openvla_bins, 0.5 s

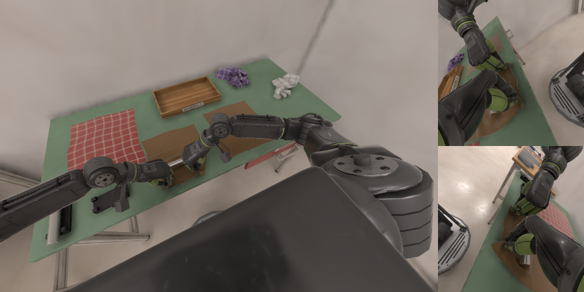R -91 89 589, -1 57 82, -94 28 -20, 0, tips 16 41 125, 22 54 127, 5 49 126, -13 47 122, -28 49 109. L -197 140 557, 4 56 83, -86 44 -25, 0, tips 16 -38 125, 21 -51 126, 7 -48 126, -13 -47 122, -27 -49 109. Base. Head -25 58. Camera 1428, 0 -53 -85

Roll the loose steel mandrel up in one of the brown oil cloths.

128 128 128 128 128 128 0 128 128 128 128 128 128 128 128 128 128 128 128 128 128 128 128 128 128 128 128 128 1 128 128 128 128 128 128 128 128 128 128 128 128 128 128 128 128 128 128 128 128
